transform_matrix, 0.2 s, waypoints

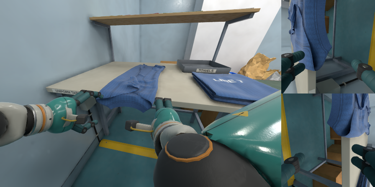R 425 6 -8, 85 12 -52, 52 0 85, 80, tips 0 -49 146, 12 48 147, -12 48 147. L 427 234 -9, 86 -13 -49, -49 2 -87, 80, tips 0 49 146, 12 -48 147, -12 -48 147. Base. Head 11 29. Camera 191 18 207, 86 17 -48, 20 -98 0
right matrix: -0.099 0.522 0.847 0.425 0.993 0.002 0.115 0.006 0.059 0.853 -0.519 -0.008; gripper: 0.080; thumb: 0.000 -0.049 0.146; index: 0.012 0.048 0.147; middle: -0.012 0.048 0.147
left matrix: -0.122 -0.493 0.861 0.427 -0.991 0.017 -0.130 0.234 0.050 -0.870 -0.491 -0.009; gripper: 0.080; thumb: 0.000 0.049 0.146; index: 0.012 -0.048 0.147; middle: -0.012 -0.048 0.147
base: 0.000 0.000 0.000
head: 0.201 0.500

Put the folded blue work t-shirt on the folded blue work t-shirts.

right matrix: -0.124 0.398 0.909 0.432 0.991 0.000 0.135 0.017 0.054 0.917 -0.395 -0.012; thumb: 0.000 -0.050 0.146
left matrix: -0.136 -0.371 0.919 0.432 -0.990 0.013 -0.142 0.244 0.040 -0.929 -0.369 -0.009
